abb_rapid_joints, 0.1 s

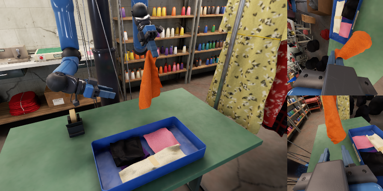R joints 13 5 89 65 -103 -92, 459 -102 200, 0 90 -43, 100 0 0, 40. L joints -24 2 138 -17 -104 -75, 481 110 356, 63 3 -78, -78 0 -63, 6. Torso joints 806. Base. Camera 1112 -232 548, -79 36 -49, 42 91 -1
T_ROB_R: MoveAbsJ [13.1,5.1,88.7,64.7,-103.3,-92.4], vmax, fine, tool0;
T_ROB_R: g_MoveTo 40.3;
T_ROB_L: MoveAbsJ [-23.5,2.4,137.8,-16.9,-103.6,-75.0], vmax, fine, tool0;
T_ROB_L: g_MoveTo 5.8;
Set_torso [806.4];
Set_base [0.0,0.0,0.0];

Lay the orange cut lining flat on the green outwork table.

T_ROB_R: MoveAbsJ [12.4,4.8,88.3,65.1,-101.9,-92.5], vmax, fine, tool0;
T_ROB_L: MoveAbsJ [-21.6,1.1,139.2,-13.2,-102.0,-80.5], vmax, fine, tool0;
T_ROB_L: g_MoveTo 4.8;
Set_base [0.0,0.1,0.0];
